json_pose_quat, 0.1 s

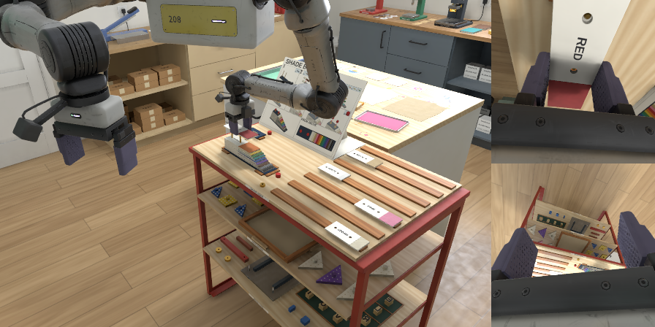R 594 57 438, 0 0 -100, 0 -100 0, 94. L -197 -7 122, 0 0 -100, -85 53 0, 49. Base. Camera 1046 479 757, -81 -31 -51, -34 94 -3
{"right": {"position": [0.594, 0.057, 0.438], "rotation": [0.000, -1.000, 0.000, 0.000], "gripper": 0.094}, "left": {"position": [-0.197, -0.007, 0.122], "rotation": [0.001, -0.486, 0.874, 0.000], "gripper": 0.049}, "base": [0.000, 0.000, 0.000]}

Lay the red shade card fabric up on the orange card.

{"left": {"position": [-0.197, -0.007, 0.114], "gripper": 0.040}}
